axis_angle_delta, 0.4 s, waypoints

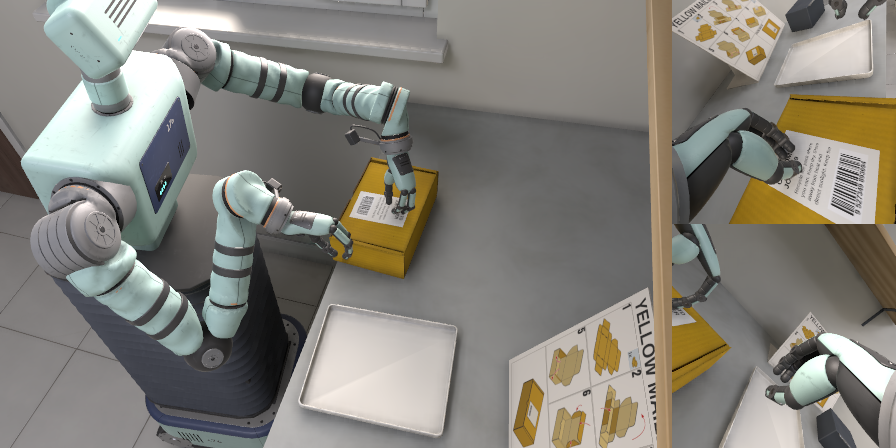R 434 -95 152, 42 -6 -91, 90 -11 42, 14, tips 13 26 104, 18 53 105, 4 53 105. L 510 76 97, -24 -4 -97, -67 73 14, 13, tips 13 -27 105, 17 -51 105, 3 -53 106. Base. Camera 615 -694 952, -19 63 -76, 98 18 -9

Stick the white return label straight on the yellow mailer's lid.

right position: -0.1 0.0 0.1; rotation: 0.08 -0.88 -0.47 0.2; thumb: 0.0 0.0 -0.1; index: 0.0 -0.1 0.0; middle: 0.0 -0.1 0.0
left position: -5.5 1.3 0.1; rotation: 0.15 0.99 0.07 0.2; gripper: 1.2; thumb: 0.0 0.0 0.0; index: 0.0 0.0 0.0; middle: 0.0 0.1 -0.1
base: 0.0 0.0 0.0
